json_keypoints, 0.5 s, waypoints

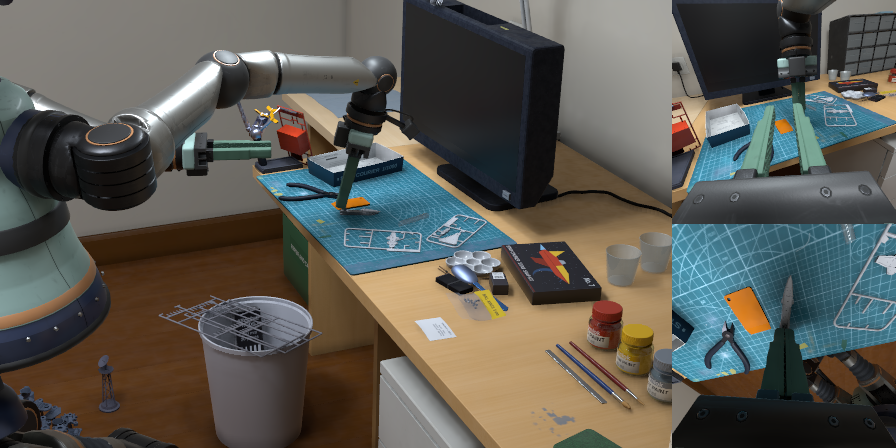R 550 -340 30, -10 22 -97, -92 -39 1, 0. L 515 -208 115, 47 -88 0, -88 -47 0, 22. Camera -1091 -1053 780, 84 37 -41, 41 -91 0
{"right": {"points": [562.8, -366.0, 146.3, 559.5, -335.7, 29.8, 541.1, -343.5, 30.0]}, "left": {"points": [458.8, -102.4, 114.8, 496.6, -218.2, 114.9, 533.7, -198.5, 114.8]}}

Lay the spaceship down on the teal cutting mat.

{"right": {"points": [563.2, -366.8, 149.3, 566.4, -333.8, 32.7, 535.1, -347.1, 33.1]}, "left": {"points": [458.9, -102.4, 114.7, 496.7, -218.2, 114.8, 533.7, -198.5, 114.7]}}
